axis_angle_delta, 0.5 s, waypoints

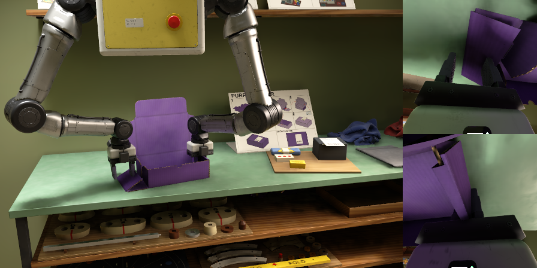R 261 -140 25, 0 0 -100, 38 -92 0, 9. L 145 149 43, 0 0 -100, 38 -92 0, 54. Base. Camera -1208 -107 534, 97 -3 -25, -3 -100 -1

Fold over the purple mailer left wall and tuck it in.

right position: -0.1 0.1 -0.5; rotation: 0.51 -0.56 -0.65 0.2; gripper: 0.0
left position: -3.0 7.5 -1.6; rotation: 0.52 -0.72 -0.47 0.7; gripper: 5.4
base: 0.0 0.0 0.0
